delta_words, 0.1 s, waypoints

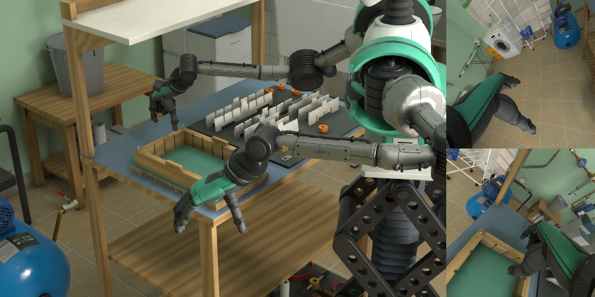R -202 904 1893, 1 100 0, -73 1 69, 48, tips 15 1 124, 15 86 125, 6 44 74, -10 41 66, -21 39 60. L -44 764 1135, 0 100 0, 98 0 -22, 96, tips 15 12 123, 21 -106 124, 4 -106 125, -13 -107 122, -28 -104 102. Base. Camera 1833, -1 47 88, 100 3 0

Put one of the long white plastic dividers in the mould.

R right 28 up 3 away 19 tipaway 0 close 10t500508500i500491500m500500500r500500499l500500500 L away 1 tipaway 0 B500500501
